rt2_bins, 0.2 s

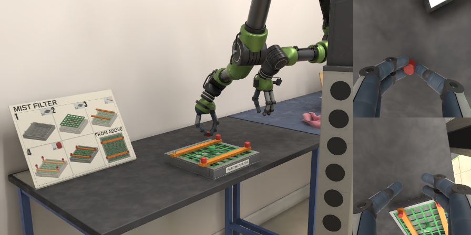R 227 -97 161, 0 1 -100, -87 50 0, 32, tips 0 -25 145, 12 24 147, -12 24 146. L 467 -62 47, -6 -6 -100, 70 71 -8, 9, tips 0 11 145, 12 -14 146, -12 -16 147. Base. Camera -411 1530 559, 53 -81 -24, -84 -54 -3

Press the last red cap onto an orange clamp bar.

0 128 128 128 128 128 128 191 128 128 128 128 128 128 128 128 128 126 143 155 134 122 128 255 128 126 127 128 130 127 128 130 126 128 128 128
